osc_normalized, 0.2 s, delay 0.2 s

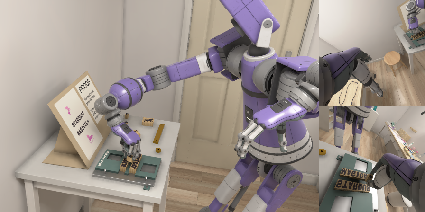R 477 -98 77, 0 1 -100, -68 74 1, 9, tips 15 31 124, 15 65 125, 7 44 63, -10 42 56. L 269 359 363, 0 0 -100, -98 17 0, 96, tips 15 12 123, 21 -106 124, 4 -106 125, -13 -107 122. Base. Camera 746 892 747, -32 -86 -40, -94 32 8

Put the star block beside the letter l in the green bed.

[0.005, 0.050, -0.016, 0.007, -0.010, 0.101, 1.00, 0.000, 0.000, 0.000, 0.000, 0.000, 0.000, 0.000, 0.000, 0.000, 0.000, 0.000, 0.000, 0.000, 0.000, 0.000, 0.000, 0.000, 0.000, -1.00, 0.000, 0.000, 0.000, 0.000, 0.000, 0.000, 0.000, 0.000, 0.000, 0.000, 0.000, 0.000, 0.000, 0.000, 0.000]
